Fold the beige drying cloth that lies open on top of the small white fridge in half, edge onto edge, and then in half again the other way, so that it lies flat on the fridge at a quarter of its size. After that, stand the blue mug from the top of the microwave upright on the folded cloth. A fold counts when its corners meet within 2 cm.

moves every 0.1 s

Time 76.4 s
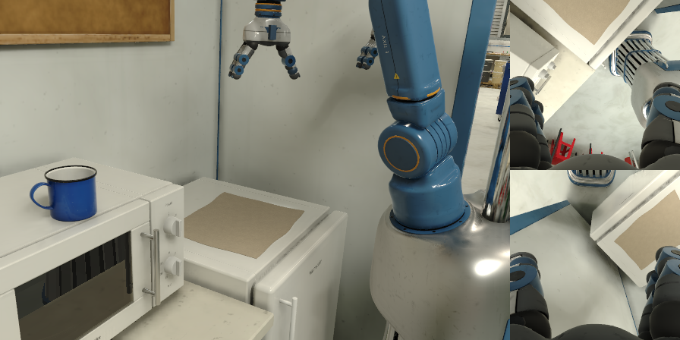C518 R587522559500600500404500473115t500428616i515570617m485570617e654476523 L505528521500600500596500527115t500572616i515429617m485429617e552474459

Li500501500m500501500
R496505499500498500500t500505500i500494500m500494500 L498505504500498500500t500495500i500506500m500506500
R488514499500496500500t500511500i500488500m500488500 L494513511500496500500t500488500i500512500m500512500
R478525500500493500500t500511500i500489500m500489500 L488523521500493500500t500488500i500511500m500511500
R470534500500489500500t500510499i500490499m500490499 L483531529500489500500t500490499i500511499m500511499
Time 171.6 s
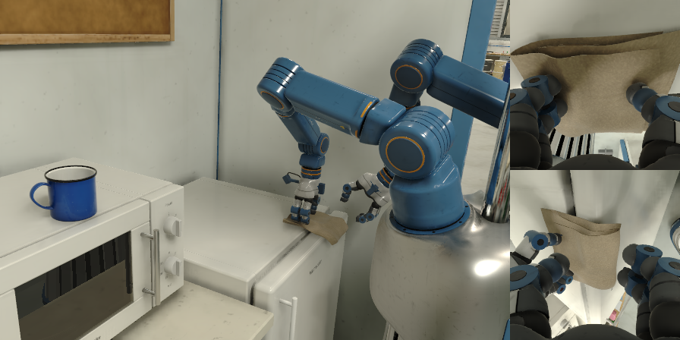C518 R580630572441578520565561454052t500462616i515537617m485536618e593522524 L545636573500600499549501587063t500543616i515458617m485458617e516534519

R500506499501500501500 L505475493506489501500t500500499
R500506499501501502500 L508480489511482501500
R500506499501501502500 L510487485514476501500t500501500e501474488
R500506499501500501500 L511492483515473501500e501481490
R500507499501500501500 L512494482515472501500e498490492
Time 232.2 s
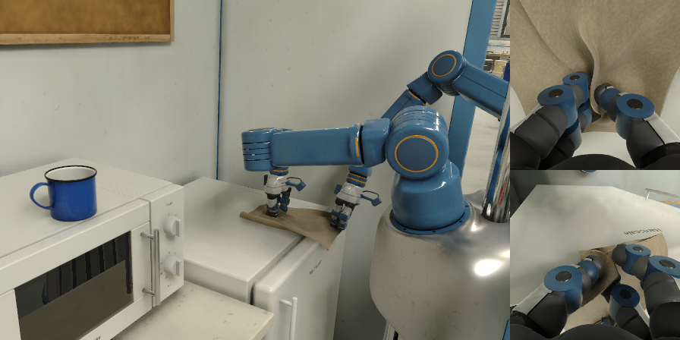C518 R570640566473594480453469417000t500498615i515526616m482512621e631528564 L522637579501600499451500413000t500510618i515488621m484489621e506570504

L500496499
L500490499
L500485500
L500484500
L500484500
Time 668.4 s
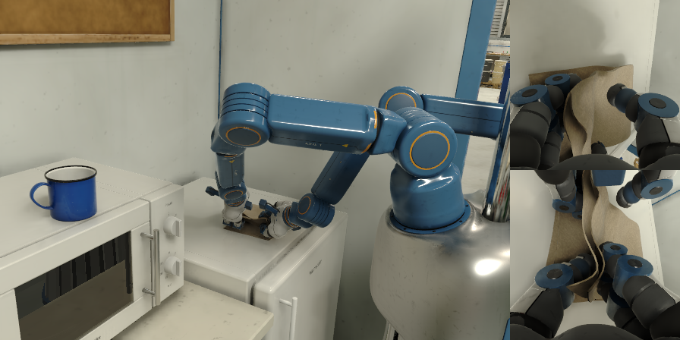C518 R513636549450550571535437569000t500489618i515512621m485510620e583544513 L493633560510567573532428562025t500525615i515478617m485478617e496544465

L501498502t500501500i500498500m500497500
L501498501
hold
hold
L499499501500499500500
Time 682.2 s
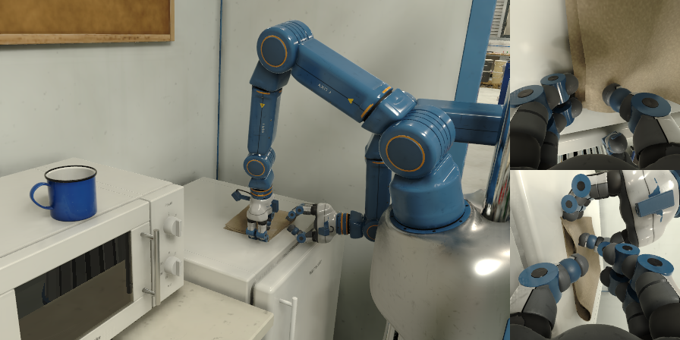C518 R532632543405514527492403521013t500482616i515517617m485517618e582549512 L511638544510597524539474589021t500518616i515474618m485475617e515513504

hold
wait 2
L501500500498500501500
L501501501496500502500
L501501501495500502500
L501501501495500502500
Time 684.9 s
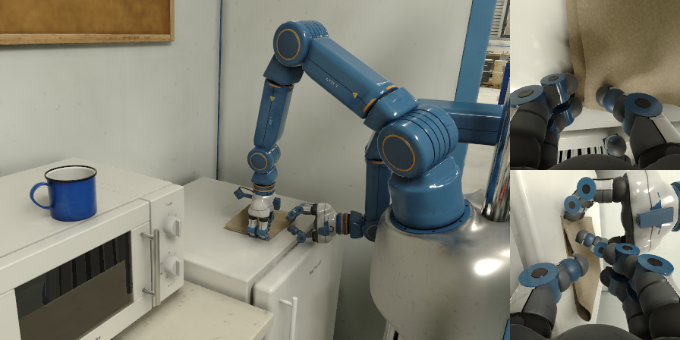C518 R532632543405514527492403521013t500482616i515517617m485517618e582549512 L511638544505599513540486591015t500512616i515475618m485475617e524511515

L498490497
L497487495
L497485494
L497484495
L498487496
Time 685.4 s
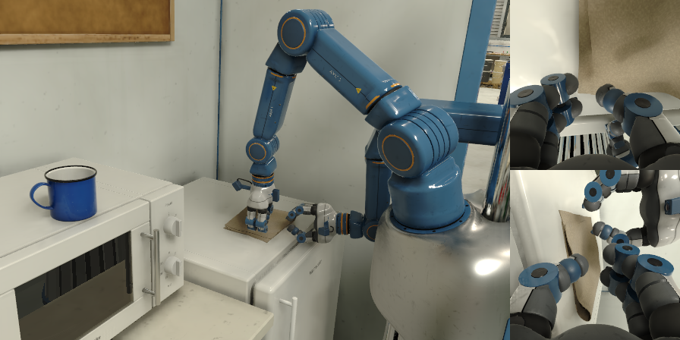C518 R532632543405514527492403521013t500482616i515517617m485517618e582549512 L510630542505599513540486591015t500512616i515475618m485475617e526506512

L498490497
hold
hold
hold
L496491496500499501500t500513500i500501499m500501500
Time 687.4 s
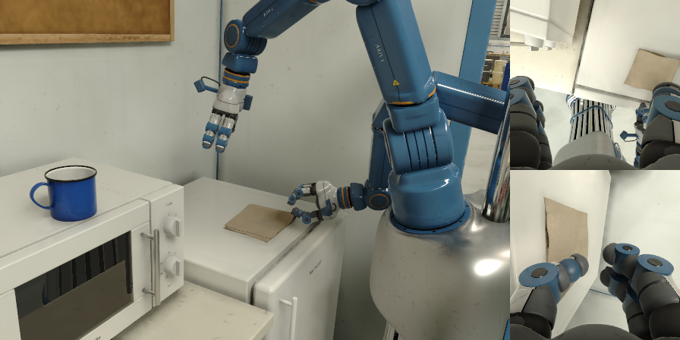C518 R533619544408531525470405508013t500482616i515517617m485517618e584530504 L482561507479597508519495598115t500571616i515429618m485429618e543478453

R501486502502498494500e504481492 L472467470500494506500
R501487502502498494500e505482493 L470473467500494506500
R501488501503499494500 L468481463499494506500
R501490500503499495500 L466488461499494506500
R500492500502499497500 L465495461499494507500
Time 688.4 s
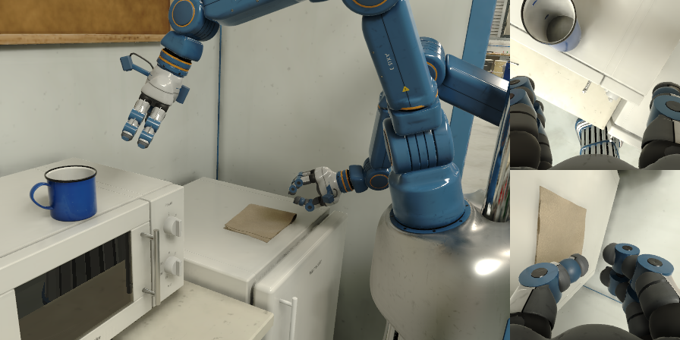C518 R534612545412540525459409502013t500482616i515517617m485517618e587519500 L447551464457590499496500600115t500571616i515430618m485429618e542482441

L469501464499494506500
L472501469500495505500
L479501476500496504500
L486501484499498503500
L493500493499499502500
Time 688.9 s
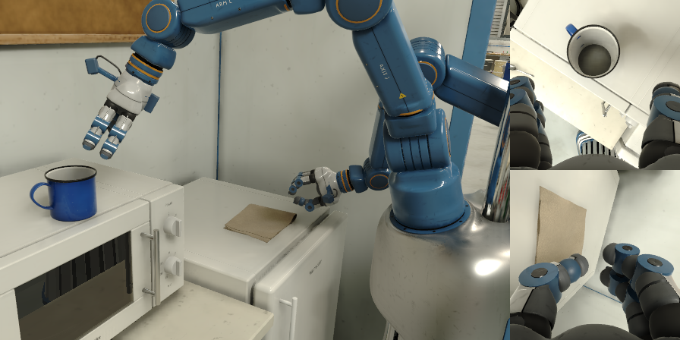C518 R534612545412540525459409502013t500482616i515517617m485517618e587519500 L435551450451587494489500599115t500571616i515430618m485429618e536487437

hold
hold
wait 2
R500500499
R498501499502500500500e500501502
R497503499504499499500e500502504
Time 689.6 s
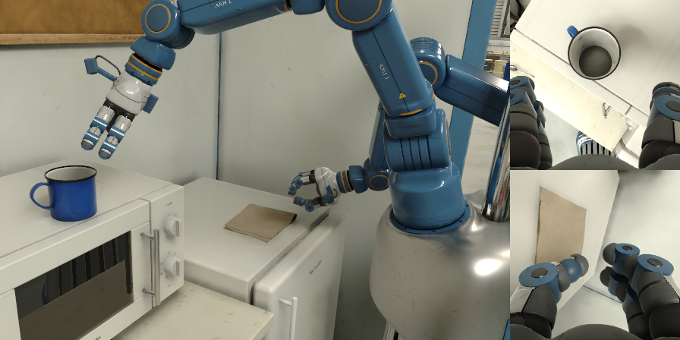C518 R533612545412540525459409502013t500482616i515517617m485517618e587519500 L435551450450587494488500599115t500571616i515430618m485429618e536487437

R495505498505499499500e500502505
R494506497507499499500e500503507
R492507497509499498500e500503508
R491508496510499497500e500504510
R490508495511500497500e501504511
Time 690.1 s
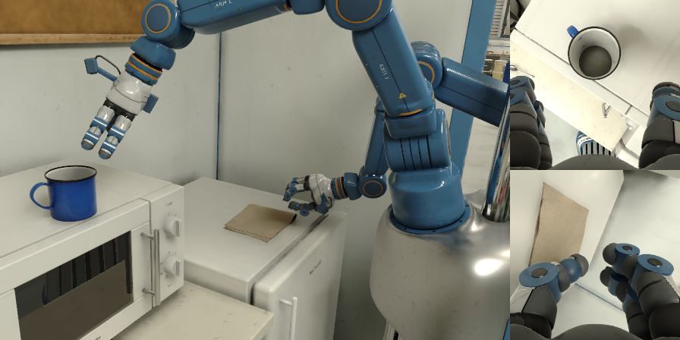C518 R530615544412539528457411489013t500482616i515517617m485517618e587521504 L435551450450587494488500599115t500571616i515430618m485429618e536487437

R490509495512500496500e501505512
R489509494512500494500e501505512
R488509493512500493500e502505514
R488509492513500492500e502507516
R488509491513499491500e502507515
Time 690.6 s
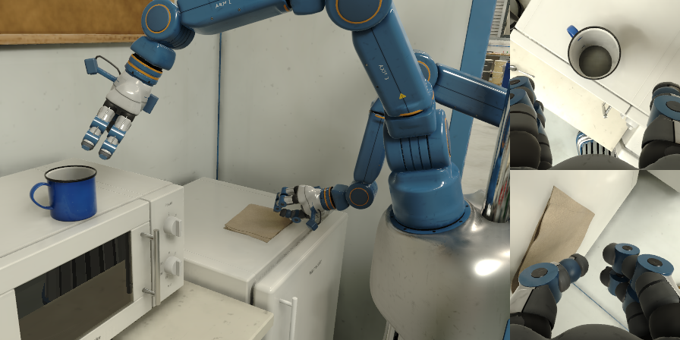C518 R523621539417540539447421467013t500482616i515517617m485517618e587525511 L435551450450587494488500599115t500571616i515430618m485429618e536488437

R487507491511499490500e503507516
R487506491510499489500e504507517
R488504491509499489500e505505517
R488502490508498488500e505506517
R487500490507497488500e505505515
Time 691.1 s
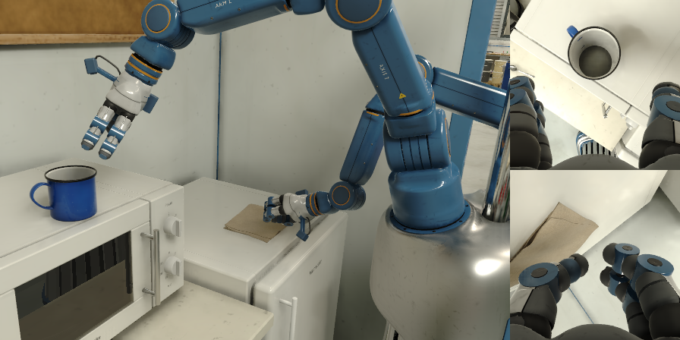C518 R516624534425547546435441453013t500482616i515517617m485517618e589528520 L435551450450587494488500599115t500571616i515430618m485429618e536488437

R488499490505496488500e505506515
R489498490504496488500e505506514
R489496490503495489500e505506513
R489495491502494490500e505506513
R489494493501494491500e505505512
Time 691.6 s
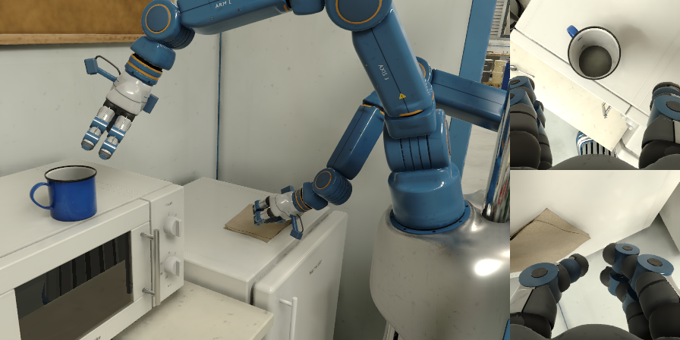C518 R510622528432559544428459443013t500482616i515517617m485517618e591531528 L435551450450587494488500599115t500571616i515430618m485429618e536488437

R490493494501494493500e505503510
R492492494500494494500e505502509
R493492495500495495500e504503508
R494493497500496497500e503504507
R495495498500497498500e502502504
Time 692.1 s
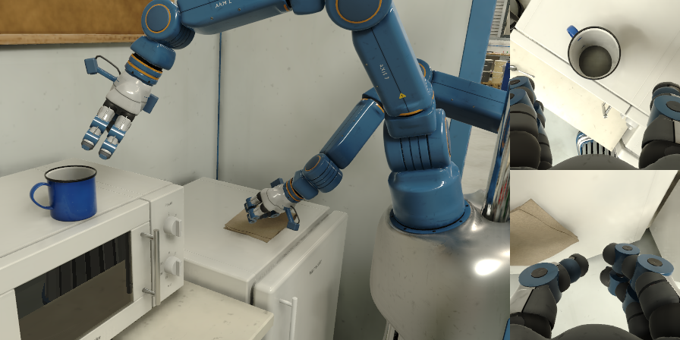C518 R506619526435566538430468436013t500482616i515517617m485517618e594533532 L435551450450587494488500599115t500571616i515430618m485429618e536487437

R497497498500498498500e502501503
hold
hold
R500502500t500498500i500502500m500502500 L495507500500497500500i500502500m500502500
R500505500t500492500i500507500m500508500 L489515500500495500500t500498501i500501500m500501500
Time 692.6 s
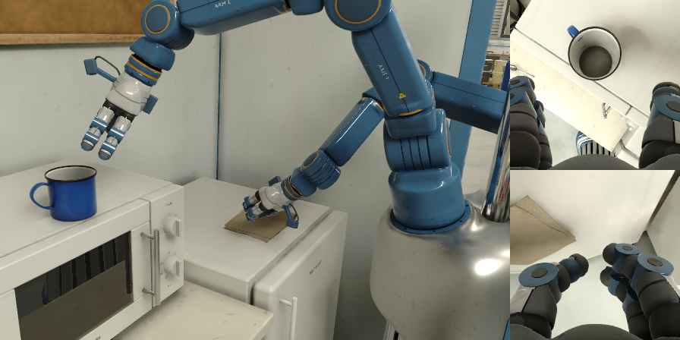C518 R505618525435567537431469435013t500482616i515517617m485517618e594534533 L435552450450587494488500599115t500571616i515430618m485429618e535488437

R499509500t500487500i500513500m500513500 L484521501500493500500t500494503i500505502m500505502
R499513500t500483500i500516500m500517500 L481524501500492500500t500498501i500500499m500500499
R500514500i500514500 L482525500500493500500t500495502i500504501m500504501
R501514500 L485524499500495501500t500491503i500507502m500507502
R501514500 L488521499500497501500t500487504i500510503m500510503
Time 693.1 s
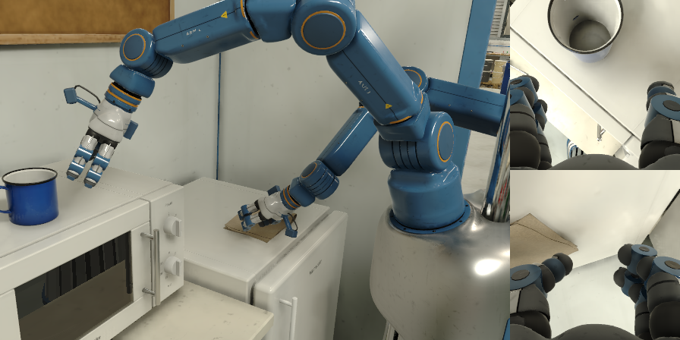C518 R505625525435567537431469435046t500465616i515533617m485533618e592538532 L425566450452587487475500597108t500565619i515435619m485435619e523498437

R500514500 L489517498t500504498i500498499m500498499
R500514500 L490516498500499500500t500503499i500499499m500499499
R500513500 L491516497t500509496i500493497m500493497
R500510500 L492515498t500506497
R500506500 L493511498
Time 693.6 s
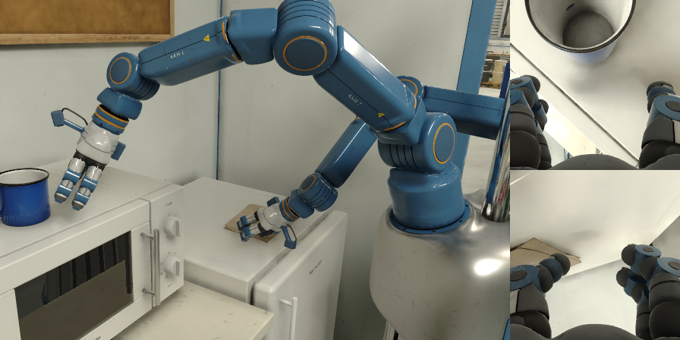C518 R505632525435567537431469435050t500463616i515535617m485535618e591544531 L420574449452587486473500596109t500566618i515435619m485435619e517506436

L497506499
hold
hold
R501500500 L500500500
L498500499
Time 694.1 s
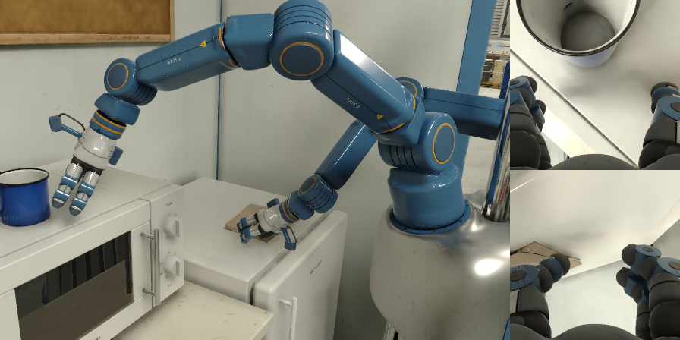C518 R505633525435567537431469435050t500463616i515535617m485535618e591544531 L419577448452587486473500596115t500570616i515432617m485432617e516507436

L493500496
L487499492
L482499491
L480500492
L481500494
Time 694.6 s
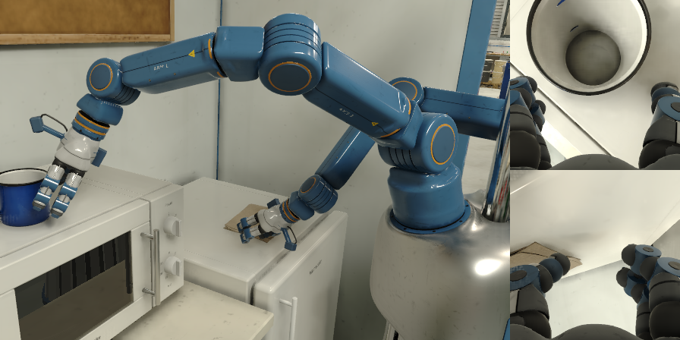C518 R505633525435567537431469435050t500463616i515535617m485535618e591544531 L413576445452587486473500596115t500570616i515432617m485432617e512514436

L482500495
L482499495
L482499495
L484499496
L487500497
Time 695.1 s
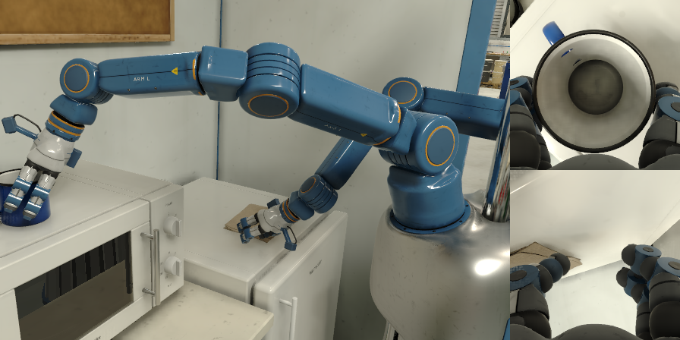C518 R505633525435567537431469435050t500463616i515535617m485535618e591544531 L402576442452587486473500596115t500570616i515432617m485432617e505525440

hold
L498500499
hold
hold
Lt500497500i500503500m500503500
Lt500492500i500508500m500508500
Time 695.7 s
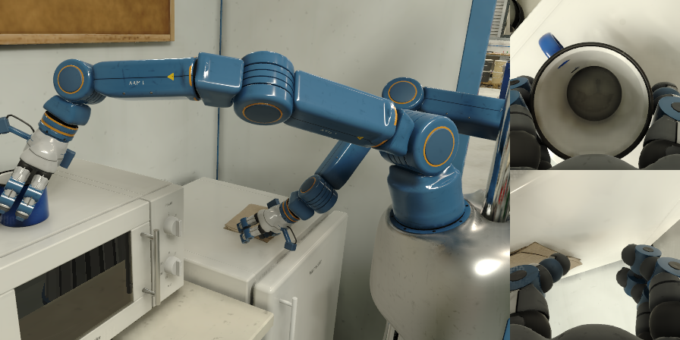C518 R505633525435567537431469435050t500463616i515535617m485535618e591544531 L400577441452587486473500596112t500568616i515434618m485434618e503528442

Lt500488500i500512500m500512500
Lt500489500i500511500m500511500
Lt500490499i500511499m500511499
Lt500490500i500511500m500511500
Lt500489500i500511500m500511500
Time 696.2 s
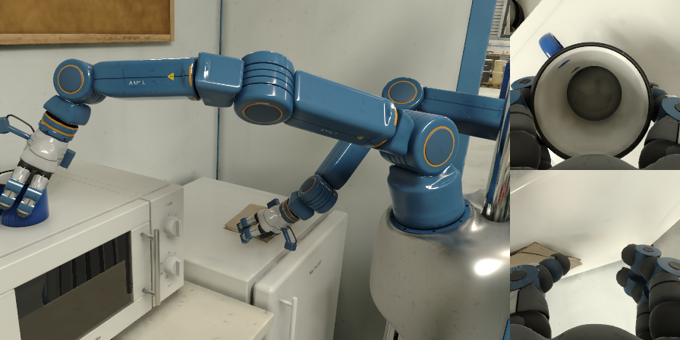C518 R505633525435567537431469435050t500463616i515535617m485535618e591544531 L400576441452587486473500596080t500553616i515450617m485450617e503528442

Lt500496500i500501500m500502500
Lt500496500i500503500m500503500
Lt500490500i500508500m500509500
Lt500484498i500513499m500514499
hold
Lt500482497i500516498m500517498
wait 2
L504492501
L508485502
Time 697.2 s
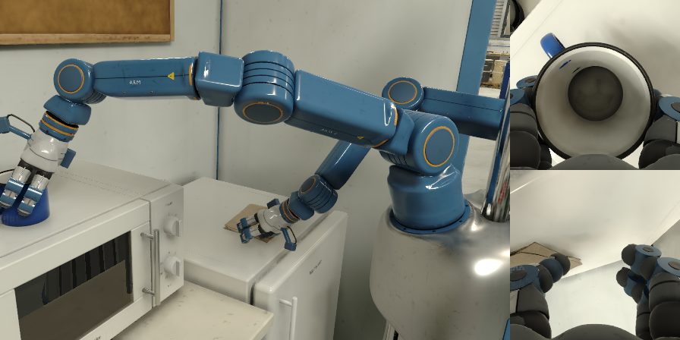C518 R505633525435567537431469435050t500463616i515535617m485535618e591544531 L400576441452587486473500596073t500548616i515454618m485452618e504526441

L510482502
L509484502
L505490501
hold
hold
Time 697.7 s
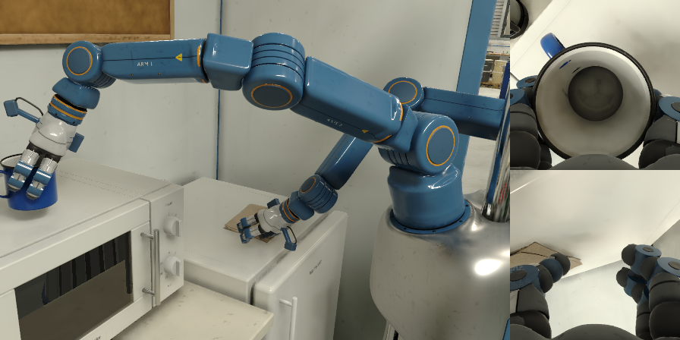C518 R505633525435567537431469435050t500463616i515535617m485535618e591544531 L404569442452587486473500596073t500548616i515454618m485452618e507520440

L507499506500504500500
L515498514500509500500
L524496521500513500500
L531497527500516500500
L534497530500518500500
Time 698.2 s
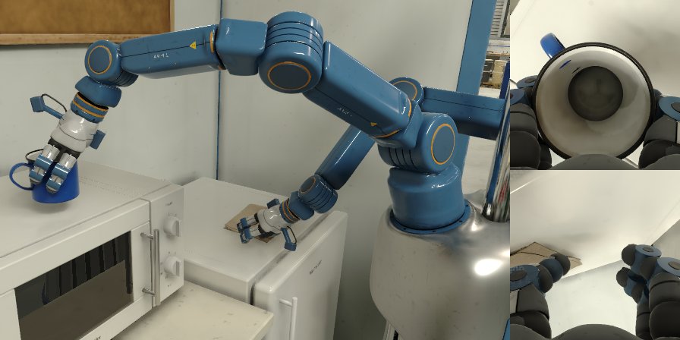C518 R505633525435567537431469435050t500463616i515535617m485535618e591544531 L413569451450586495491500600073t500548616i515454618m485452618e514511435

L535497531501518500500
L535497532501519499500
L534497532500519499500
L534496532500519500500
L534497532500519500500
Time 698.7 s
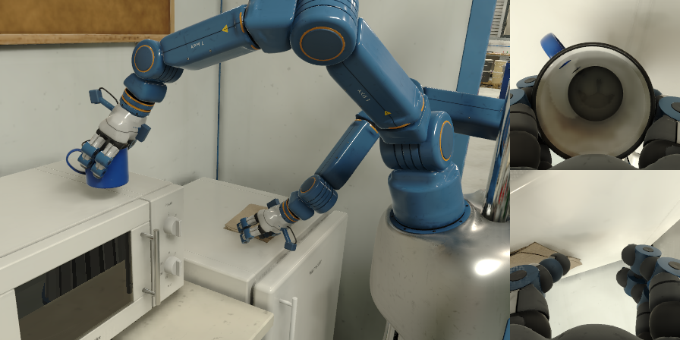C518 R505633525435567537431469435050t500463616i515535617m485535618e591544531 L431567470452587513526500597073t500548616i515454618m485452618e525499431

L534497532500519500500
L533498532501519500500
L533499532501519499500
L533499532500518499500e503503492
L532500533500519500500
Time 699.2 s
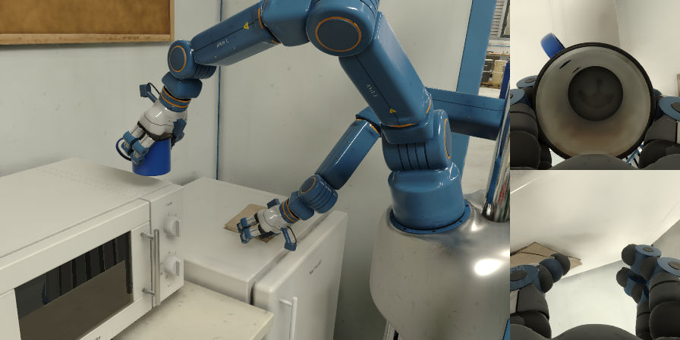C518 R505633525435567537431469435050t500463616i515535617m485535618e591544531 L449567488459587529558500581073t500548616i515454618m485452618e530497428

L532501533500519500500
L532501533500519500500
L532501533501519500500
L531502533501518499500
L531502532500518499500e489510502
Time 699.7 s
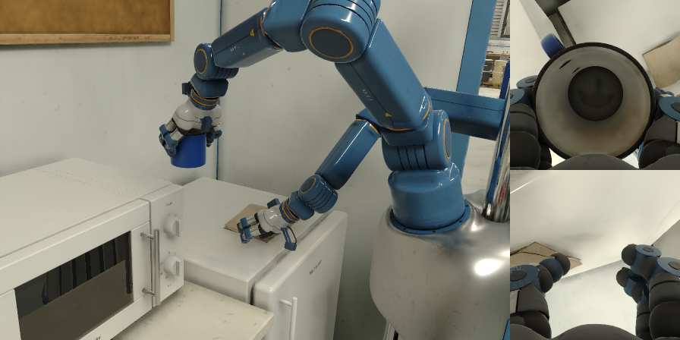C518 R505633525435567537431469435050t500463616i515535617m485535618e591544531 L466568507472586542583500556072t500548616i515454618m485452618e528499427

L532503533500519500500e487510504
Re502502503 L532504534500519500500i499516498e486510507
L533508535500518500500e484509512
L533512535500518500500
L533516534500517500500
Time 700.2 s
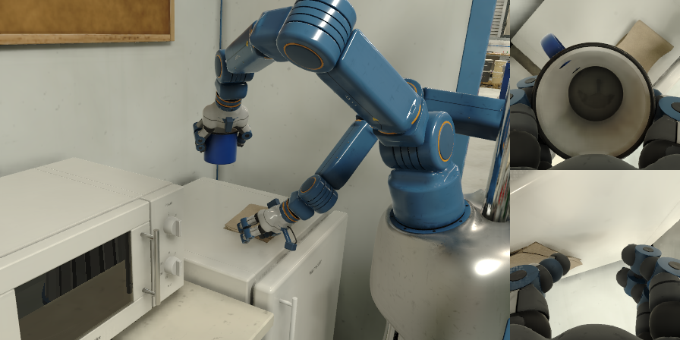C518 R505633525435567537431469435050t500463616i515535617m485535618e591545532 L483572527488587548597500523072t500548616i515454618m485452618e520504432

L531519532500515500500
L530523531501513499500
L528526529501512499500m501517498e481515525
R500500500 L526529528500511500500e482516527
R500502500 L525531526500509500500e484515529
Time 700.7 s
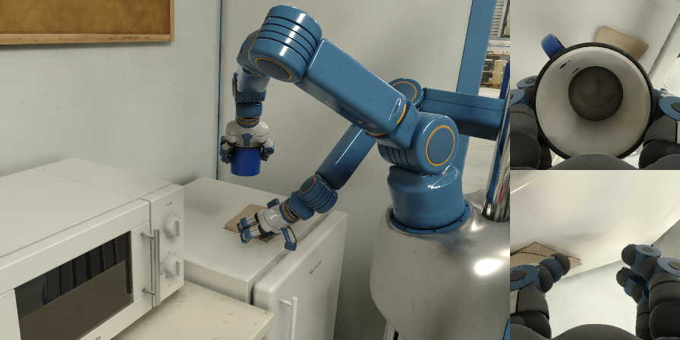C518 R505633525435567537431469435050t500463616i515535617m485535618e591545532 L498586544501587550600500498072t500548616i515454618m485452618e510511446

R501503500 L525531525500508500500e485516530
R501504500 L524531524500508500500e486518530
R501505500 L520533518500507500500e488519527
R501505501 L516534512500505500500e490519522
R501504501 L511534506501503500500
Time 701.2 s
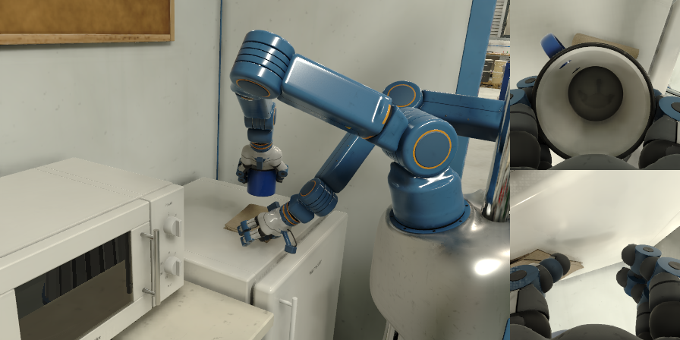C518 R505635526435567537431469435050t500463616i515535617m485535618e591547532 L508603556508587549599499485072t500548616i515454618m485452618e502521461

R501504500 L507533501
R500503500 L504527499
R500502500 L502519498
L501510498
R501500500
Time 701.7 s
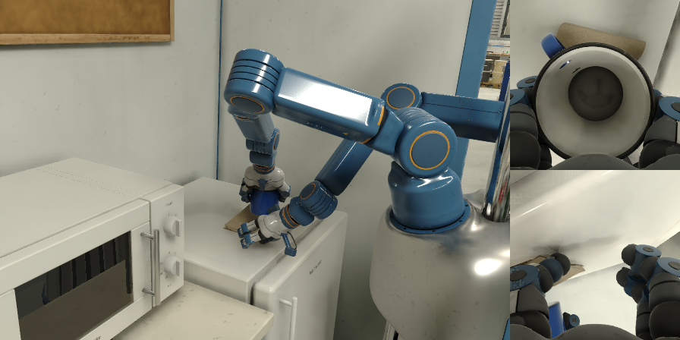C518 R505637526435567537431469435050t500463616i515535617m485535618e591548532 L511618557508586550599500484072t500548616i515454618m485452618e499528465

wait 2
L500499500
R500501500
R501502501
R502502502
R502502503t500499501
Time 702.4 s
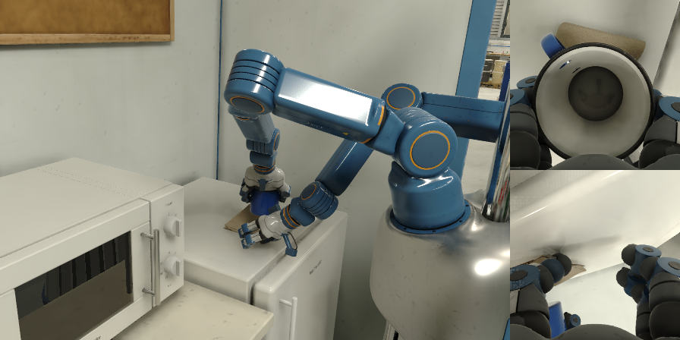C518 R506637526435567537431469435048t500465615i515535617m485535618e591548532 L511618556508586550599500484072t500548616i515454618m485452618e499528465

R502502504t500498501
R503502505t500497501
R503501505499500500500t500496501
R503501505
R504502505t500495502
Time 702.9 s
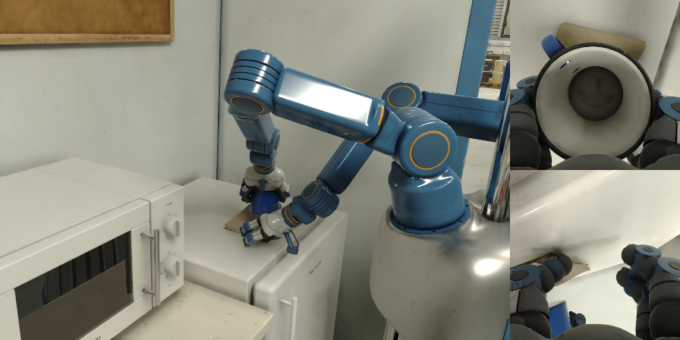C518 R507637528435567537431469435048t500465615i515535617m485535618e592547534 L511618556508586550599500484072t500548616i515454618m485452618e499528465

R503502504t500495501
R502502502t500494501
hold
hold
R502502501t500494501 L500501500t500482497m502517497
R502502502 L500503500
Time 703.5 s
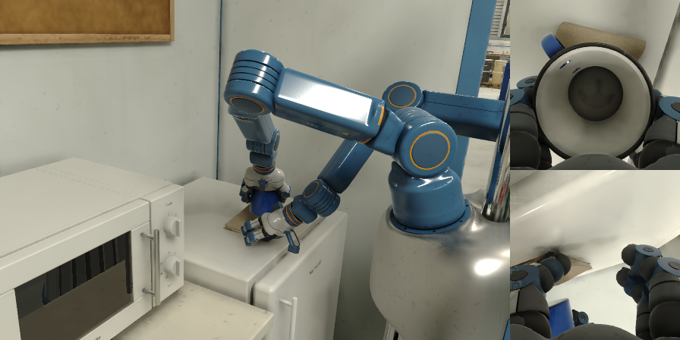C518 R508637530435567537431469435049t500463616i515535617m485535618e593547535 L511618556508586550599500484072t500548616i515454618m485453618e499528465

R502502502 L501505500
R502502502 L501506500
R502502502 L500506501
R502502503 L500506501
L501505500
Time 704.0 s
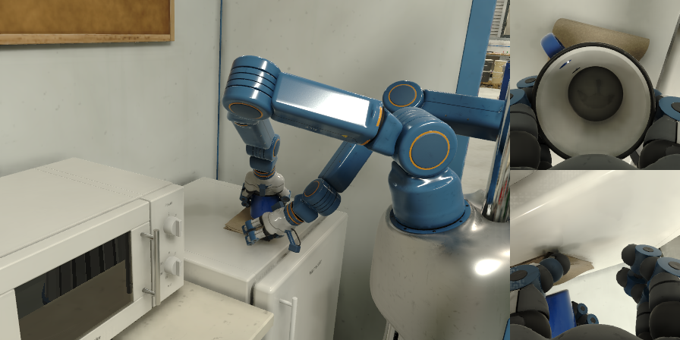C518 R508637531435567537431469435050t500463616i515535617m485535618e593547536 L512622557508586550599500484072t500548616i515454618m485453617e498531466

R501502502 L501504500
hold
R501502501
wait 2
L500500499
L500502499
